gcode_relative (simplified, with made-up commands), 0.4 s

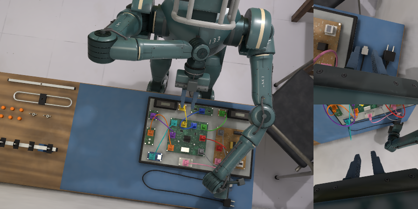R 358 -2 338, 72 0 -69, 1 100 0, 26. L 614 239 53, 0 50 -86, 100 -2 -1, 29. Base. Camera 603 -85 1420, -21 -2 -98, -14 99 1

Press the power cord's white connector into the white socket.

T2 G91 G1 X-0.3 Y0.0 Z-25.2
